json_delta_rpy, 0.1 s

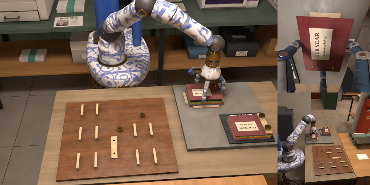R 392 415 64, 2 1 -100, -84 54 -1, 125, tips 0 -72 147, 61 38 148, -60 32 148. Base. Camera 1400 -70 995, -74 12 -66, 16 99 0

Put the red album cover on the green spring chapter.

{"arm": {"position": {"x": 0.0, "y": 0.1, "z": -2.3}, "grip": 0.78}}
